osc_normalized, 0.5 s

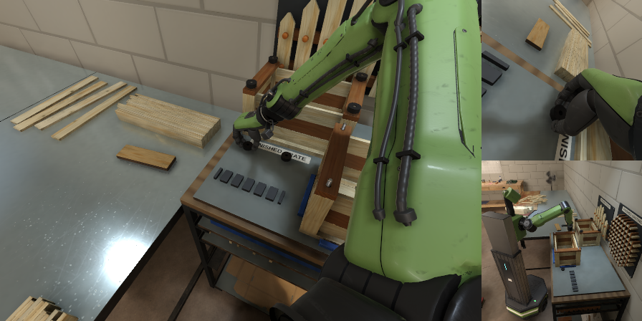R 536 -368 873, 5 -12 -99, 93 37 0, 26, tips 15 24 125, 24 65 126, 6 65 126, -10 40 66. Base. Head -35 47. Camera 115 -46 1364, 56 -39 -73, -58 -82 0

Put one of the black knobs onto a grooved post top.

[0.000, 0.000, 0.000, 0.000, 0.000, 0.000, 0.82, 0.006, 0.073, -0.023, -0.006, -0.014, -0.011, 0.000, -0.017, -0.017, 0.000, 0.000, -0.019, 0.000, 0.000, 0.000, 0.000, 0.000]
